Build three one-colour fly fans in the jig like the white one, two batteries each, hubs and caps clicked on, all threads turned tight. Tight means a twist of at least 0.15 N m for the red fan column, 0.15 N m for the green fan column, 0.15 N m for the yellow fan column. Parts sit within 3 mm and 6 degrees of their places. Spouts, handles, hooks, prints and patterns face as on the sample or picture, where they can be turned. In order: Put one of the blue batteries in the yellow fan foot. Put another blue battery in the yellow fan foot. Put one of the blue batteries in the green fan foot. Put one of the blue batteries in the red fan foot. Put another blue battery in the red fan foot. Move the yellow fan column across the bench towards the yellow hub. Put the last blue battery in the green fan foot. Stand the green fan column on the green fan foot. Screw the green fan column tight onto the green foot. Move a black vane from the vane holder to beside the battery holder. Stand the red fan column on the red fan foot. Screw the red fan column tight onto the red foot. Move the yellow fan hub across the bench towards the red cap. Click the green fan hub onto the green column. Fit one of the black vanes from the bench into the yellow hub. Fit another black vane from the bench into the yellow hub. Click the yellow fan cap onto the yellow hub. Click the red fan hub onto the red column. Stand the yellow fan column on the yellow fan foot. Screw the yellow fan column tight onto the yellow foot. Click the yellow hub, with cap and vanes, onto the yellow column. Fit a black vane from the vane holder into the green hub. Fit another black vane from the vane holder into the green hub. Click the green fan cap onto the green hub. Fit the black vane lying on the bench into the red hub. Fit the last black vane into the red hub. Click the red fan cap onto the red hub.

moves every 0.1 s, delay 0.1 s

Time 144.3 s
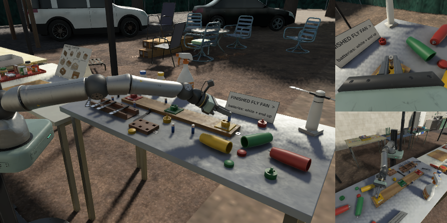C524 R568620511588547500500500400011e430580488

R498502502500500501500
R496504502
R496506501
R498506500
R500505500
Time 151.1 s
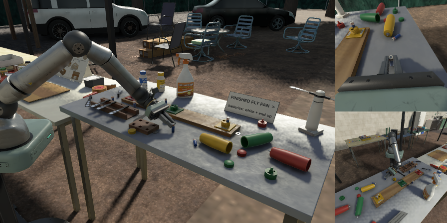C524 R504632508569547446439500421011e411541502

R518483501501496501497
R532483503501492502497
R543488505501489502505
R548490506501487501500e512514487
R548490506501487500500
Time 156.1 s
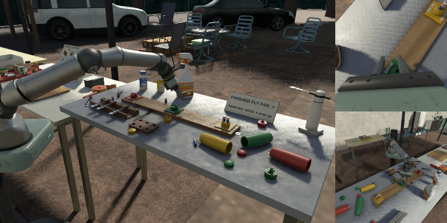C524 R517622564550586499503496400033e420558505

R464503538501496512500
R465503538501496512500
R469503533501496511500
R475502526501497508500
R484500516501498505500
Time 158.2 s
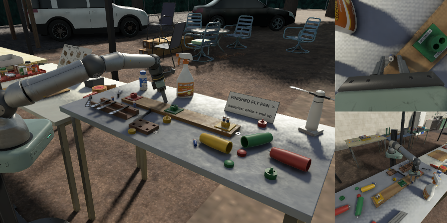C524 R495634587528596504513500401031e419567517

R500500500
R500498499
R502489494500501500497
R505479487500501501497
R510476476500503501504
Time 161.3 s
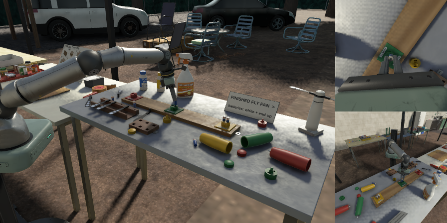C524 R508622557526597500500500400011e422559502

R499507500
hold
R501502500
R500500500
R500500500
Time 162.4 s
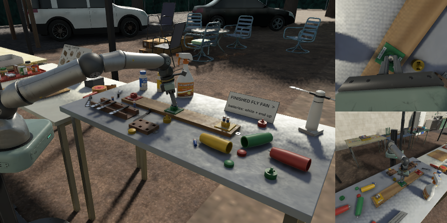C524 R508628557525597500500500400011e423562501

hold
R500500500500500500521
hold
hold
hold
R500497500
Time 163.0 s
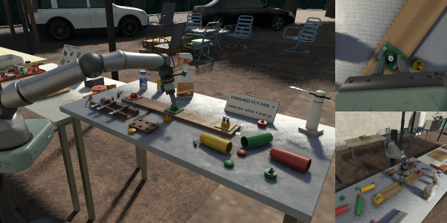C524 R508628557525597500500500400032e423562501

R498485500
R492473502500501501500
R474480509501504504500
R456495516501506506500
R448503518501507507500
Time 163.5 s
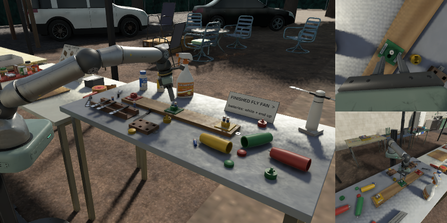C524 R502621559523597500497501400032e420556500

R446504519502507508500e492482494
R446505519502507508500e492484495
R447505519501508508500e492486499
R446505519501508508500
R449506518501507508500
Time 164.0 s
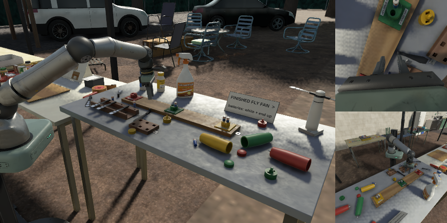C524 R473622569510600500483502401032e415545498

R457503515500505507500
R469503511500504505500
R483502506
R495500502500501501500
hold
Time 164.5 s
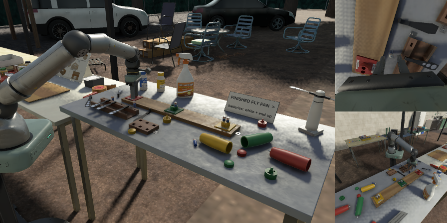C524 R453625576500600500474500403032e412541499

hold
R500500499
hold
R500506499
R500517499
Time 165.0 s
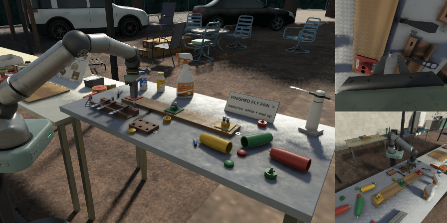C524 R453625576500600500474500404032e412541500

R500524499
R500523500
R499516500
R500508500
hold
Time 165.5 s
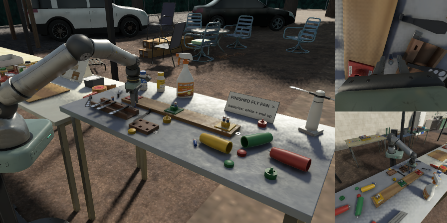C524 R453635576500600500474500404032e414544500

hold
R500499500
hold
R500500500500499500476
R500500500
hold
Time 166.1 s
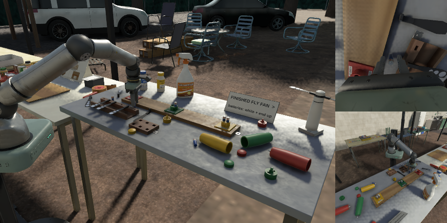C524 R453635576500600500474500403032e414545500

hold
R500498500
R500487503500500500497
R500474508500500500497
R498467517500500500504
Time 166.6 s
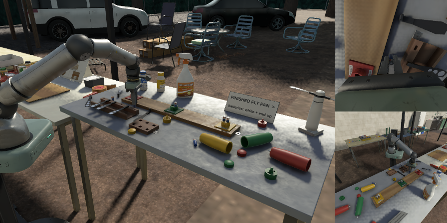C524 R453633576500600500474500403012e414544501

R498467526
R497474535
R496485541
R496495542
R497500537
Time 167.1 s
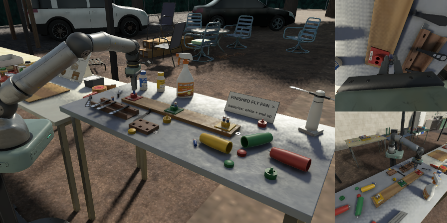C524 R452618592499600500474500403011e410545513

R499507523
R500513509e503512507
R500510502
hold
hold
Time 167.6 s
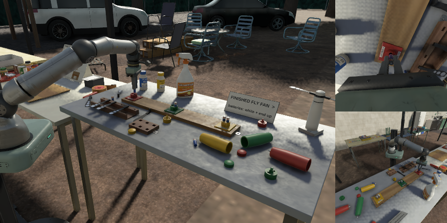C524 R451622602500600500474500403011e410552522

hold
R501504500
R501508500499500500500
R500509500
R500508500
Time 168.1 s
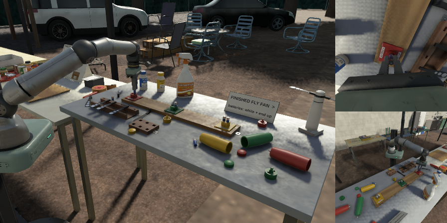C524 R451623603500600500474500403011e410553523

hold
R500502500
hold
hold
R500507500
R500514500
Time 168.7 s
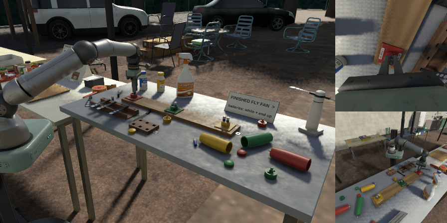C524 R451625603500600499474499403011e411554523

R500511500
hold
hold
R501500500500500499521
hold
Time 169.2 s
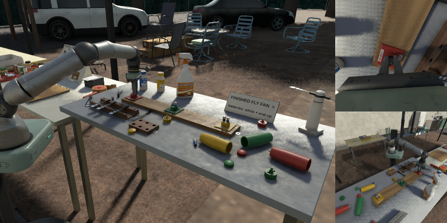C524 R451629603500600499474499403011e411555523

hold
hold
R499491500
R499476500500501500500
R494469498497503497500
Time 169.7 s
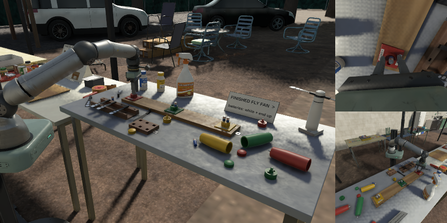C524 R451626603501600499474500403032e411554523

R485473496493507493500
R479482496490510489500
R478489496490510488500
R478496495490510488500
R479503494490510487500
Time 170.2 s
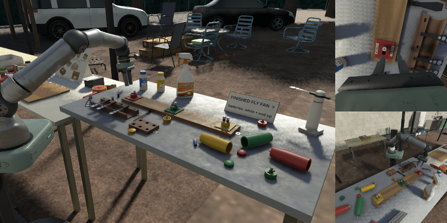C524 R442615600516597484459492409032e402543526

R478507496491510486500
R478508496492510486500e484496515
R478508495492510486500
R478509495492509486500
R477508496493509485500
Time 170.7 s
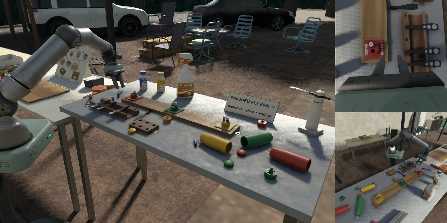C524 R430619598536586464440492420032e392539534

R478507496493508485500
R481507496494507487500
R484506497496506489500
R490503498497504493500
hold
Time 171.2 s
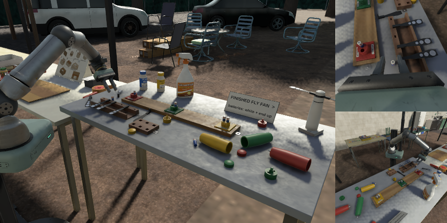C524 R420623596550571451429500429032e382540544

hold
R500500500500500500500
hold
R499506500
R499517500500499500500
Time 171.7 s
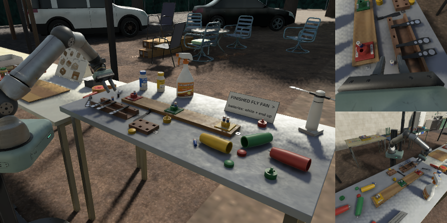C524 R419623596550570449429500430032e382541545

R499523501
R499523501
R500516500
R500507499
hold
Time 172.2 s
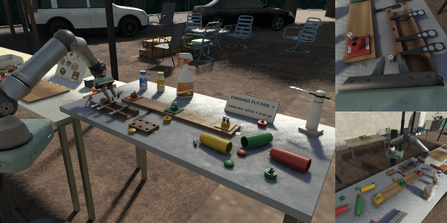C524 R419633596550570450429500429032e383545548

hold
R500503500500500501476
hold
R502502500501500500500
hold
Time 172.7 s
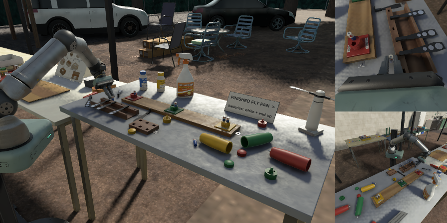C524 R419633596550570450429500429012e383546548

R506495501500499500500
R514484505500496500497
R525476509501493500497
R537475513501490501505
R545477516500488500500
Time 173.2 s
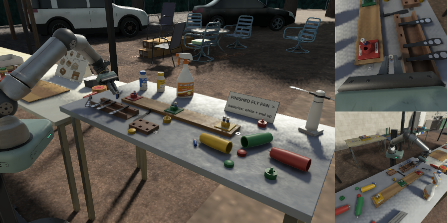C524 R427626599553571454435500424012e383544546

R545478515500488499500e511504495
R537485513500489499500
R526499509500493499500
R513506506500496499500
R505504503
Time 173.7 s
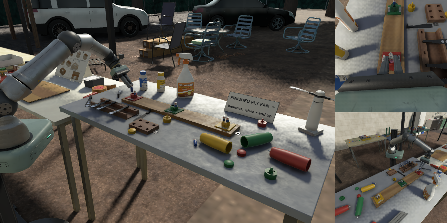C524 R446619605561571464449500414012e388546544

R501500500
hold
hold
R499503500499500501500
R498506501
R498508501
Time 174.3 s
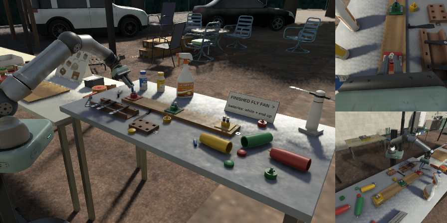C524 R447620606561571464450500413012e388547545

R499507500
hold
R500502500
hold
hold
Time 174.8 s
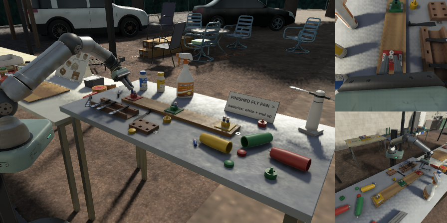C524 R446623606561571464450499413012e389549546

R500507500
R500514500
R500511500
hold
hold
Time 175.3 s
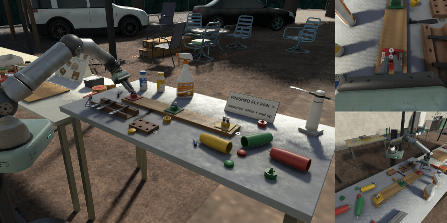C524 R446627606561571464450499413012e389550546

hold
R500500500500500500540
R500500500500500500540
R500500500500500500540
R500500500500500500519
hold
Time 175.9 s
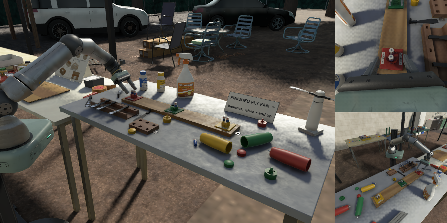C524 R446627606561571464450499413071e389550546

hold
R500492499
R502478497
R509475488500501500500
R521485473500502500500
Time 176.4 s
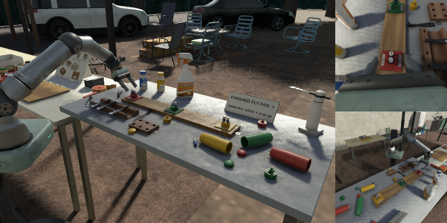C524 R447621605561571464450499414071e389548545

R530497461500502500500
R532501457500502500500
R532502457500503500500e516490473
R532503457500503500500
R532504457500503500500
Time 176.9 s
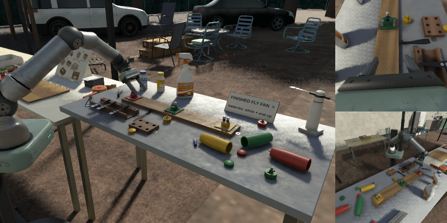C524 R463619583559571461446499416071e395540532

R532503458500503500500
R533502457
R532502457500502501500
R532502457500503500500
R532503457500503500500
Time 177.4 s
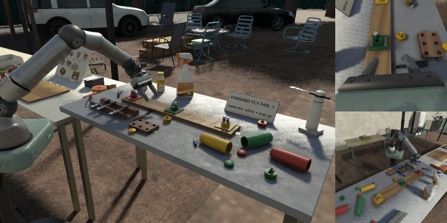C524 R481621560557571459442499419071e401537520

R532503457500503500500
R532503457500503500500e513504478
R532503458500502500500
R532503458501502500500
R532503457500503500500
